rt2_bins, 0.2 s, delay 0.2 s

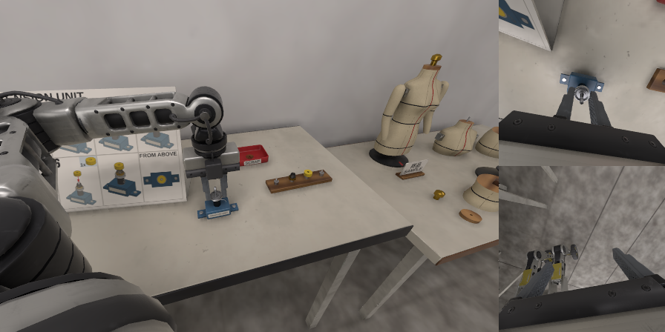R 303 -359 147, 0 0 -100, 0 -100 0, 110. L 335 332 66, -1 1 -100, 80 -60 -1, 27. Base. Head 38 36. Camera 109 54 397, 64 50 -58, 61 -79 0

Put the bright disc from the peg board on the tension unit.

0 128 128 128 128 128 128 0 128 128 128 128 128 127 167 128 128 128 128 128
